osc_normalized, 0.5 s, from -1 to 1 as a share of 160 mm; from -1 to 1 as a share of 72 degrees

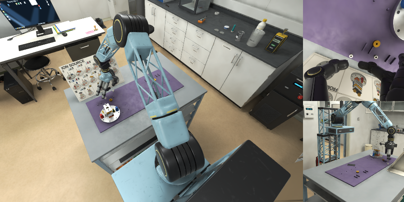R 834 -33 72, -1 0 -100, -37 93 1, 24, tips 0 -25 158, 30 124 157, 0 22 160, -30 124 157. Base. Camera 1 159 913, 49 -36 -80, -59 -81 0

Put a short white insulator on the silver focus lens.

[0.040, -0.028, -0.089, -0.002, 0.001, 0.015, 0.68, 0.000, 0.000, 0.000, 0.000, 0.007, 0.001, 0.000, 0.000, 0.000, 0.000, 0.000, 0.000, 0.000, 0.000, 0.000]
